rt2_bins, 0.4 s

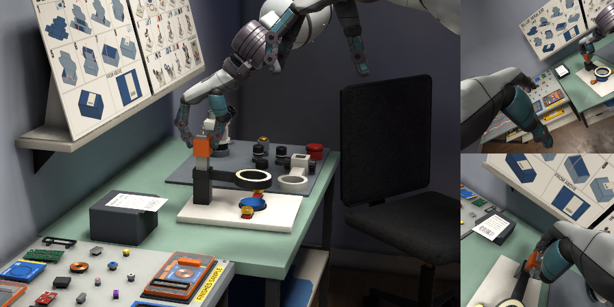R 864 80 171, 0 3 -100, 100 -3 0, 33, tips 20 30 153, 29 83 155, 6 84 154. L 566 444 426, 0 0 -100, -100 0 0, 119, tips 22 14 152, 30 -130 154, 6 -130 154. Base. Camera 435 1716 662, 21 -93 -30, -98 -22 1

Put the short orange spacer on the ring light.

0 128 128 106 128 128 128 216 128 128 128 128 128 128 128 129 129 128 128 128 128 128 128 0 128 128 128 128 128 128 128 128 128 128 128 128
